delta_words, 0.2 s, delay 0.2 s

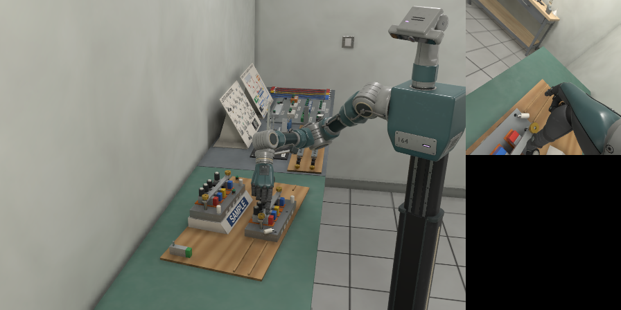R 112 808 1531, 0 100 0, -10 0 -99, 70, tips 15 -10 124, 16 105 124, 6 45 79, -10 40 66, -21 39 60. Base. Camera 959, 0 38 93, 100 1 0

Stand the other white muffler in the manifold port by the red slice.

R left 1 near 1 tipaway 1 ccw 1 close 5t500503500i498491501m500499495r500500499l500500500 B500500500
